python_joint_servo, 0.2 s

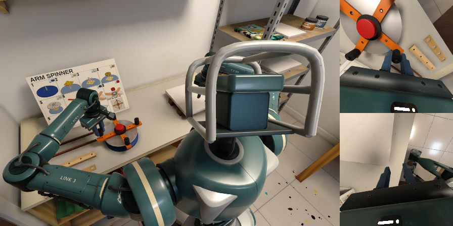R joints 96 61 -77 116 -79 105 125, 390 -257 189, -1 0 -100, -92 -38 1, 34. L joints 92 53 -87 99 -88 94 -104, 474 264 116, 0 1 -100, -50 86 1, 23. Torso joints 342. Base. Camera -115 267 771, 59 -38 -71, -50 -87 5
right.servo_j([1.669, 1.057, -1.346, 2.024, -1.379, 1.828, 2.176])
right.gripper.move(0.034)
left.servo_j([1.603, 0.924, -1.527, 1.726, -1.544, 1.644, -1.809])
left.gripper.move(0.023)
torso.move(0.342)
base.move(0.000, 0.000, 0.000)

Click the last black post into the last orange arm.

right.servo_j([1.668, 1.058, -1.346, 2.025, -1.379, 1.827, 2.175])
left.servo_j([1.594, 0.930, -1.527, 1.734, -1.551, 1.629, -1.808])
left.gripper.move(0.015)
